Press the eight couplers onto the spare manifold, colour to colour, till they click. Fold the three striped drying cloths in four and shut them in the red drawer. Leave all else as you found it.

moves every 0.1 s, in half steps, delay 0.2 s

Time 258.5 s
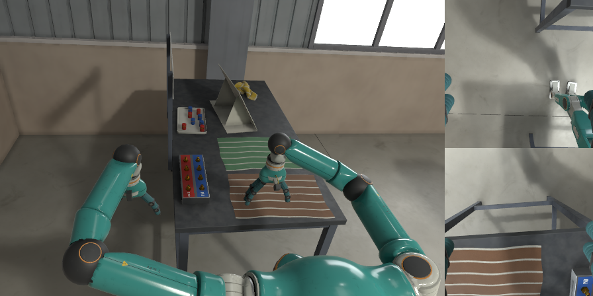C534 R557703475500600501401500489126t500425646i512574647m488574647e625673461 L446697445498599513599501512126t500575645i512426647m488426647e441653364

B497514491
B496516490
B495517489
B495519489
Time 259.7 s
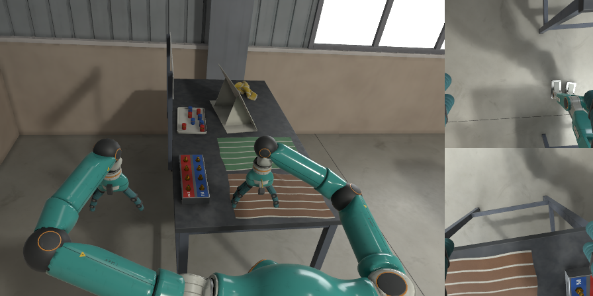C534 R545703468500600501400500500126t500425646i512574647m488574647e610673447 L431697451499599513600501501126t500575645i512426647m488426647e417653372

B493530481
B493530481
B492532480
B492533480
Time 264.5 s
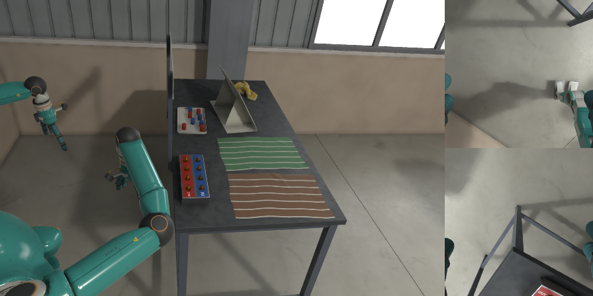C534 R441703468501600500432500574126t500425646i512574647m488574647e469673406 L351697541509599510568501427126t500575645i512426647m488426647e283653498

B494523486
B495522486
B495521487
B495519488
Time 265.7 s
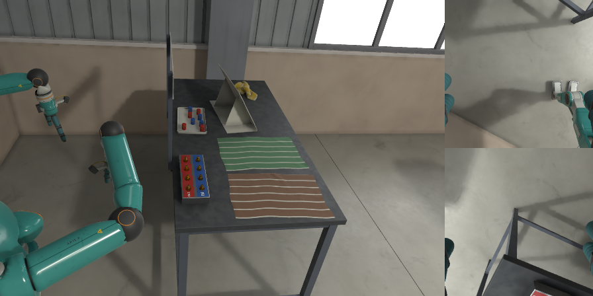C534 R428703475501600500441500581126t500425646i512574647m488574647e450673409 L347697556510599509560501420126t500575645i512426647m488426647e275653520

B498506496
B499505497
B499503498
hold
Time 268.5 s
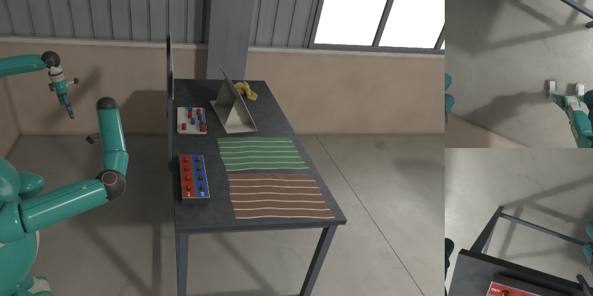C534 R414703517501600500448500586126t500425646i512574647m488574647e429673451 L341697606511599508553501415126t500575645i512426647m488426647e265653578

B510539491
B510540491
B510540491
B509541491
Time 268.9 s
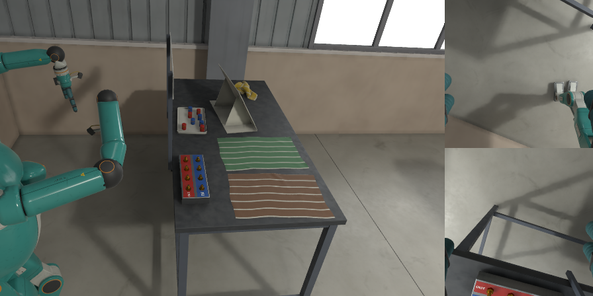C534 R411703531501600500451500587126t500425646i512574647m488574647e424673465 L340697622511599508550501414126t500575645i512426647m488426647e264653596

B509541492
B510540492
B510540491
B510540491
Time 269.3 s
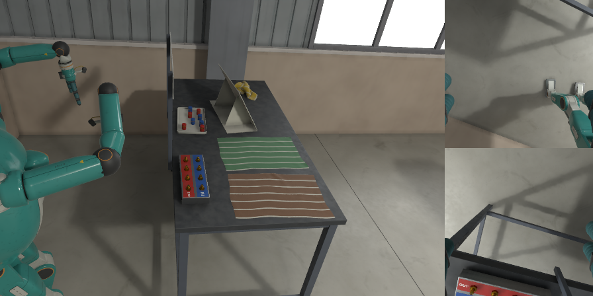C534 R407703546501600500453500588126t500425646i512574647m488574647e419673480 L338697639511599507548501412126t500575645i512426647m488426647e262653615

B510539491
B509539491
B509538491
B509537492
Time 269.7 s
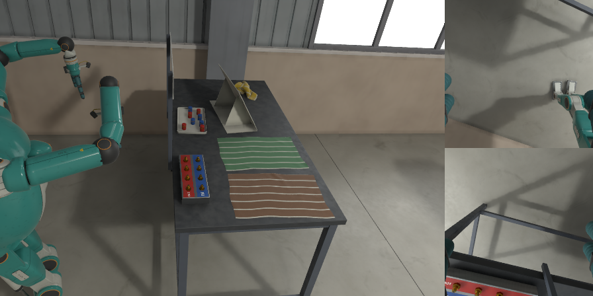C534 R404703561501600500456500590126t500425646i512574647m488574647e414673494 L338697656511599507546501411126t500575645i512426647m488426647e261653633

B509536492
B508536492
B508535492
B508533493
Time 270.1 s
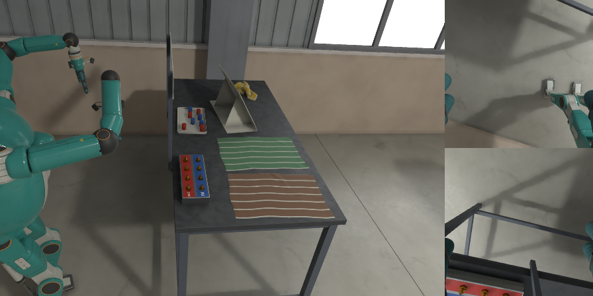C534 R402703574501600500458500591126t500425646i512574647m488574647e410673508 L339697671512599507543501410126t500575645i512426647m488426647e261653651

B508531493
B507530493
B507528494
B506527494
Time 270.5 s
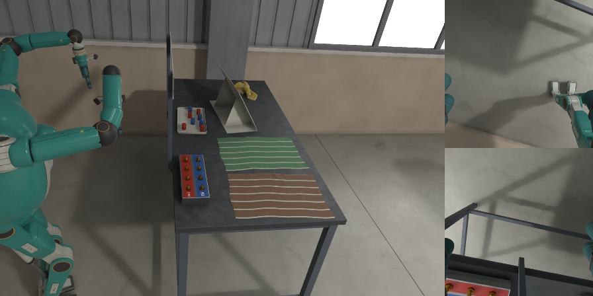C534 R400703587501600500460500592126t500425646i512574647m488574647e407673519 L339697684512599506541501409126t500575645i512426647m488426647e261653665

B506525495
B506523495
B505521495
B504519495
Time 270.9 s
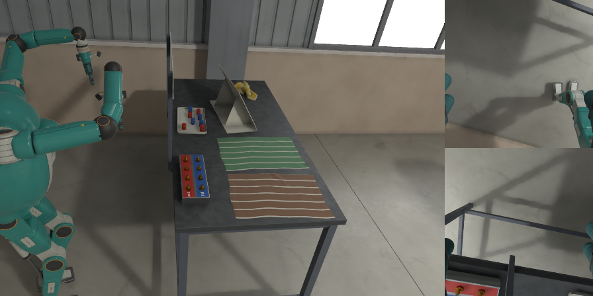C534 R399703597501600500461500592126t500425646i512574647m488574647e405673529 L339697695512599506540501408126t500575645i512426647m488426647e261653677

B504517496
B504515497
B503513497
B503511498
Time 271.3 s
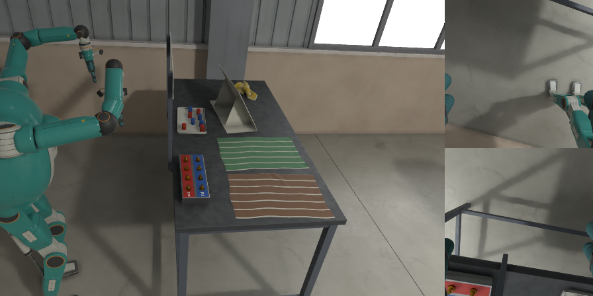C534 R398703603501600500463500593126t500425646i512574647m488574647e403673535 L340697703512599506538501408126t500575645i512426647m488426647e261653686

B502509498
B501507499
B501504499
hold
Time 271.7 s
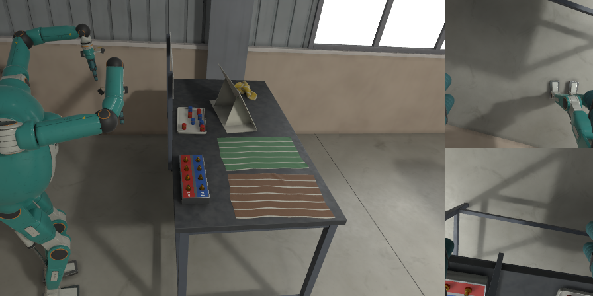C534 R398703607501600500463500593126t500425646i512574647m488574647e403673539 L340697707512599506538501407126t500575645i512426647m488426647e261653690

hold
hold
hold
hold
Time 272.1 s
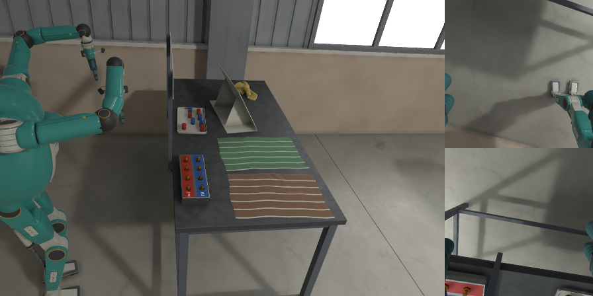C534 R398703608501600500463500593126t500425646i512574647m488574647e403673539 L340697708512599506538501407126t500575645i512426647m488426647e261653690

hold
hold
E499500
E487500
E461502
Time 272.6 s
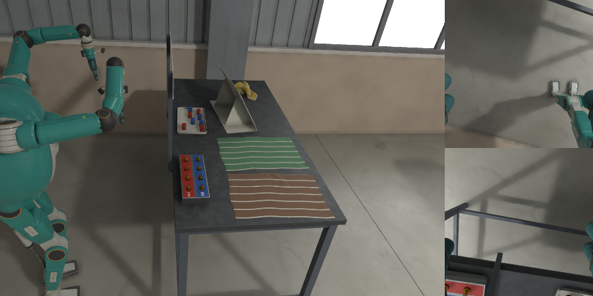C534 R398703608501600500463500593126t500425646i512574647m488574647e403673539 L340697708512599506538501407126t500575645i512426647m488426647e261653690

E428504
E396506
E374507
E366507
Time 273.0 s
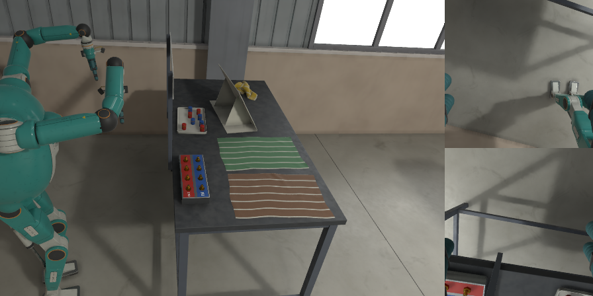C534 R398703608501600500463500593126t500425646i512574647m488574647e403673539 L340697708512599506538501407126t500575645i512426647m488426647e261653690

E373507
E393506
E426504
hold
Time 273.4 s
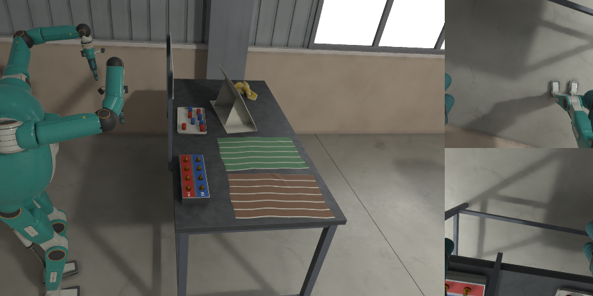C534 R398703608501600500463500593126t500425646i512574647m488574647e403673539 L340697708512599506538501407126t500575645i512426647m488426647e261653690

hold
hold
hold
hold
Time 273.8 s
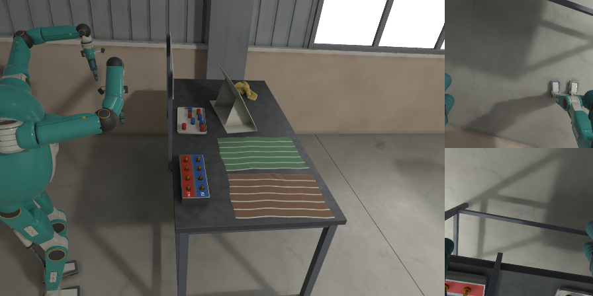C534 R398703608501600500463500593126t500425646i512574647m488574647e403673539 L340697708512599506538501407126t500575645i512426647m488426647e261653690

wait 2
E508496
E532483
E563467
E588453
E594449
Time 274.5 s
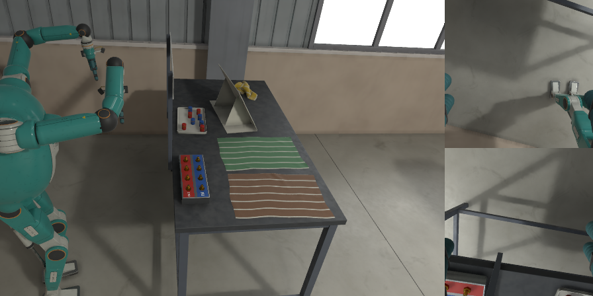C534 R398703608501600500463500593126t500425646i512574647m488574647e403673539 L340697708512599506538501407126t500575645i512426647m488426647e261653690

E579458
E549474
hold
hold
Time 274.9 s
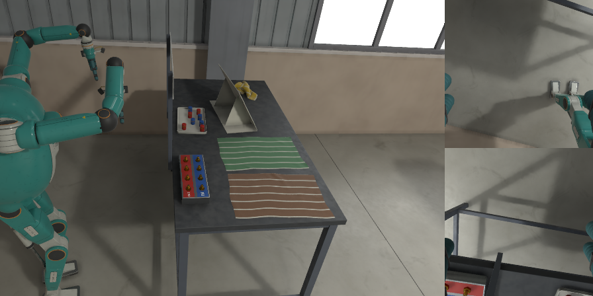C534 R398703608501600500463500593126t500425646i512574647m488574647e403673539 L340697708512599506538501407126t500575645i512426647m488426647e261653690

hold
hold
hold
hold
R502508486500500497500t500506500i500494500m500494500e506496481
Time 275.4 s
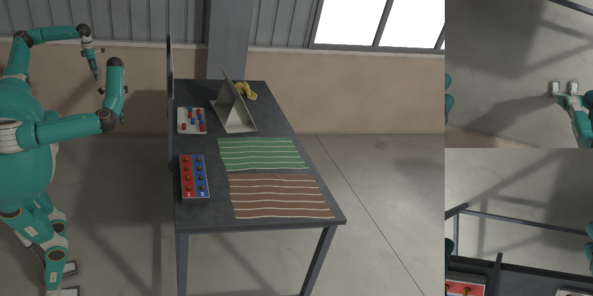C534 R398703608501600500463500593126t500425646i512574647m488574647e403673539 L340697708512599506538501407126t500575645i512426647m488426647e261653690

R504516471503502494500t500512500i500488500m500488500e515490460 Le500500500
R509526454502504491500t500511500i500489500m500489500e521484438
R511534443504504490500t500510499i500490499m500490499e522480425
R511536440505504488500t500507500i500489500m500489500e517476418
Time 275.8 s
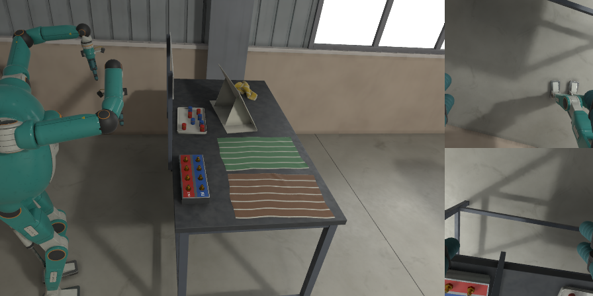C534 R399707602505600501465501594111t500435646i512563647m488563647e405671531 L340697708512599506538501407126t500575645i512426647m488426647e261654691

R511536437505504488500t500506500i500489500m500489500e510476420
R511538437502504489500t500505500i500488500m500488500e508490426 Le500494497
R511538437502504489500t500506500i500489500m500489500e506506433
R512540438504504490500t500507500i500489500m500489500
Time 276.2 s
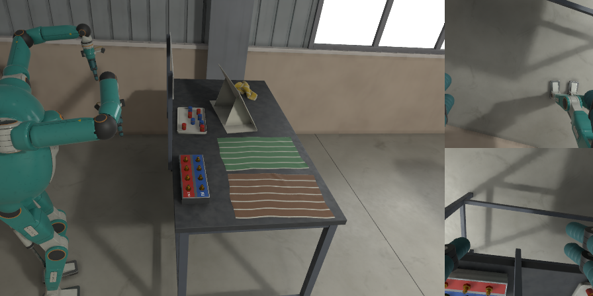C534 R402714589514599504467501595090t500443646i512551647m488551647e408667514 L340697708512599506538501407126t500575645i512426647m488426647e261653690

R512536438505504488500t500508500i500488500m500488500
R512536438504504487500t500509500i500488500m500488500
R511536437502504489500t500509500i500488500m500488500
R511538440502504489500t500509500i500495500m500495500
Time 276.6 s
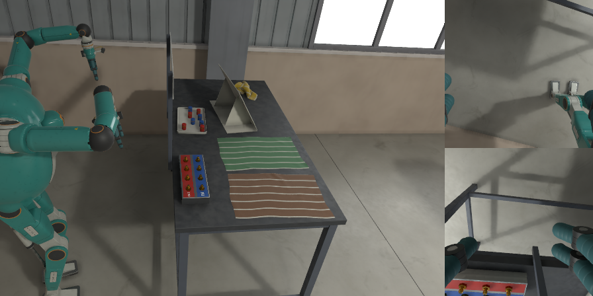C534 R404723575523597507470501595068t500452646i512537647m488537647e408671499 L340697708512599506538501407126t500575645i512426647m488426647e261654691

R511538440504504487500t500509500i500495500m500495500
R512538438504504487500t500511500i500496500m500496500
R511538437504504490500t500508500i500499500m500499500
R511538437504504490500t500507498i500492498m500492498
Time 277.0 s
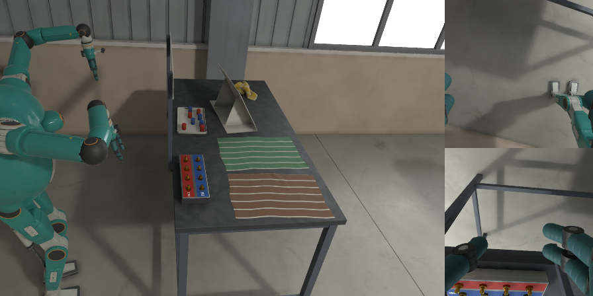C534 R407731562532594508473501596050t500463646i512530647m488530647e406674484 L340697708512599506538501407126t500575645i512426647m488426647e261654691

R511536440504504487500t500503500i500499500m500499500
R509528451502504489500t500508499i500494499m500494499
R507520466501502493500t500516496i500490497m500490497
R503512481t500501500i500502500m500502500
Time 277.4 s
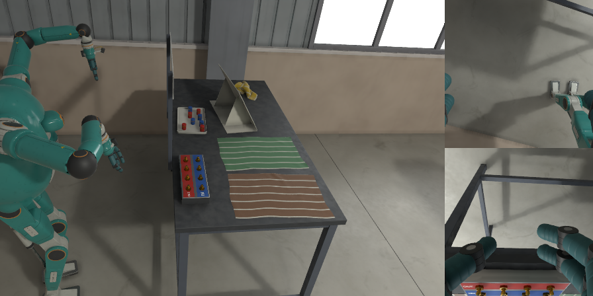C534 R409738549540591510476500597039t500470645i512526646m488526646e401677471 L340697708512599506538501407126t500575645i512426647m488426647e261654691

hold
hold
hold
hold
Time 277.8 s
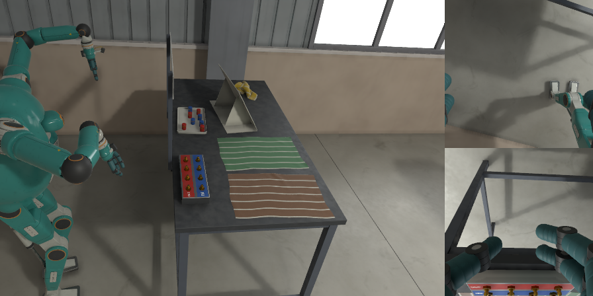C534 R409740547541591510476500597037t500472645i512527646m488527646e399677468 L340697708512599506538501407126t500575645i512426647m488426647e261654691

B501502500
B504505501
B506509501
B509512502
B511516502
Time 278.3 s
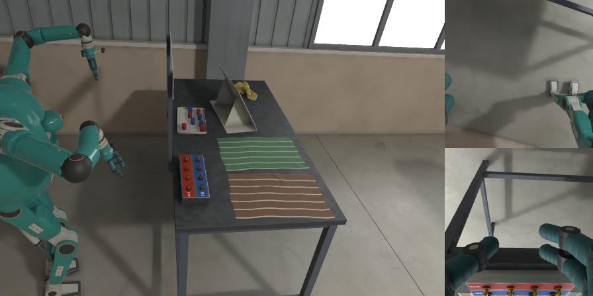C534 R410739548541591510476500597039t500471645i512528646m488528646e400677471 L340697709512599506538501407126t500575645i512426647m488426647e262654693

B514519503
B516522503
B518525503
B520528504
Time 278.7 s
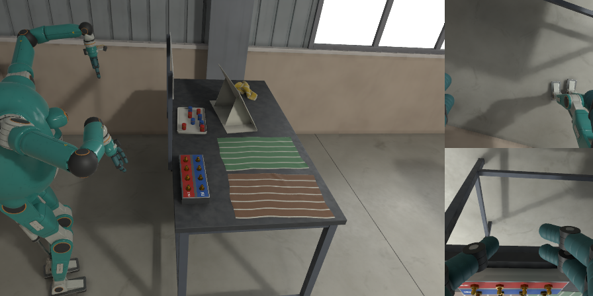C534 R412739558541591510475500597039t500471645i512528646m488528646e403677481 L341697718512599506539501408126t500575645i512426647m488426647e263654702

B522531504
B523533504
B524535505
B525536505
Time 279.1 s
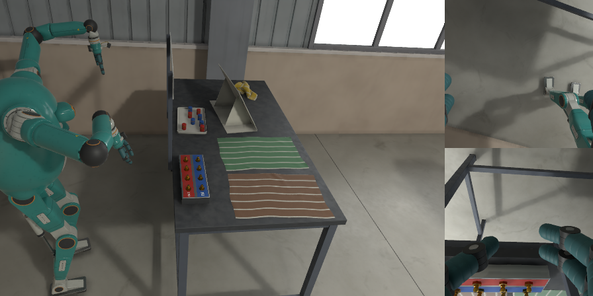C534 R416739574541591511474500597039t500471645i512528646m488528646e408677498 L343697734512599506540501408126t500575645i512426647m488426647e265654717

B526537505
B527538505
B528539506
B528539506
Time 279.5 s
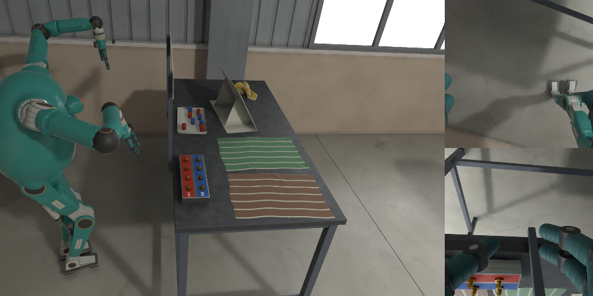C534 R420739595541591511472500596039t500471645i512528646m488528646e413677519 L345697753512599506541501409126t500575645i512426647m488426647e267654736

B527539505
B527539505
B527538505
B526536505
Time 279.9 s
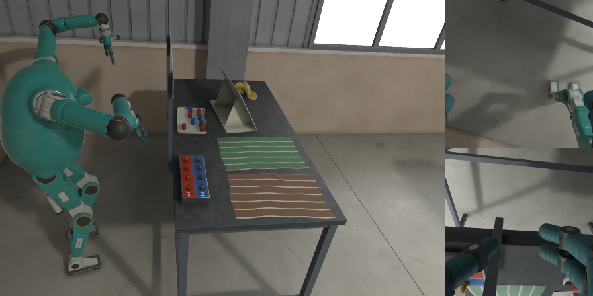C534 R424740618540591512471500596039t500471645i512528646m488528646e418677541 L347697775512599506542501409126t500575645i512426647m488426647e269654756

B525535505
B524533505
B522531504
B520529504
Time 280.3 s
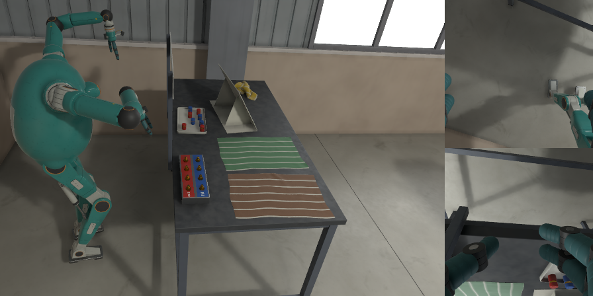C534 R428740638540591513469500595039t500471645i512528646m488528646e423677561 L348697794512599507544501410126t500575645i512426647m488426647e270654774

B518526503
B517523503
B515521503
B512518503
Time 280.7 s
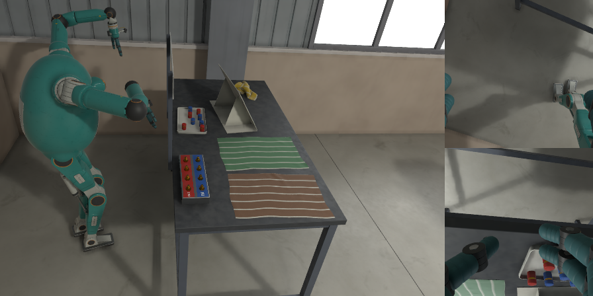C534 R430739654540591513468500595039t500471645i512528646m488528646e426677576 L349697809512599507545501411126t500575645i512426647m488426647e271654787

B509514502
B507510501
B505506501
hold
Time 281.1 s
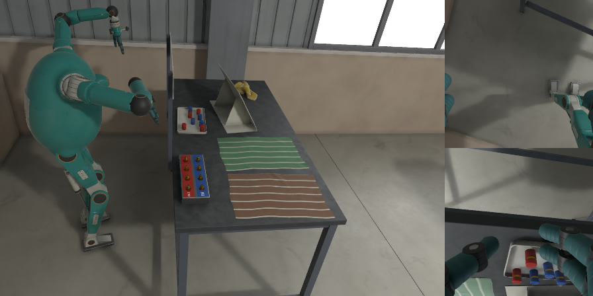C534 R431739664540591513468501595039t500471645i512528646m488528646e428677585 L349697818512599507546501411126t500575645i512426647m488426647e272654795

hold
hold
hold
hold
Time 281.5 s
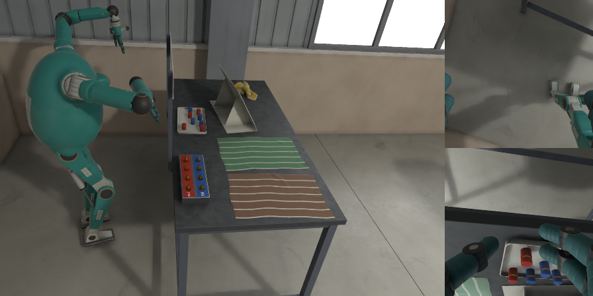C534 R432740665540591513468500595039t500471645i512528646m488528646e428677586 L349697819511599507546501411126t500575645i512426647m488426647e272654795

hold
hold
hold
E495500
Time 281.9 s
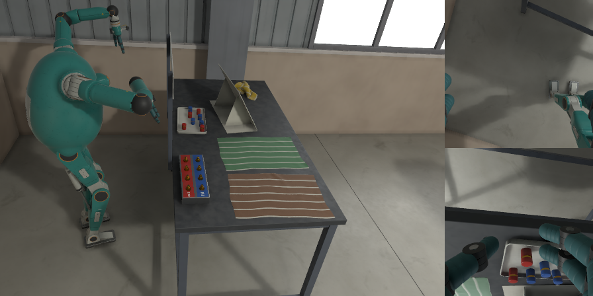C534 R432740665540591513468500595039t500471645i512528646m488528646e428677586 L349697819511599507546501411126t500575645i512426647m488426647e272654795

E476500
E446500
E413500
E384500
E365500
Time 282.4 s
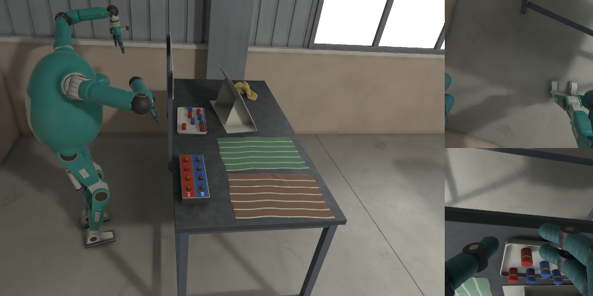C534 R432740665540591513468500595039t500471645i512528646m488528646e428677586 L349697819511599507546501411126t500575645i512426647m488426647e272654795

E360500
E368500
E388500
E420500
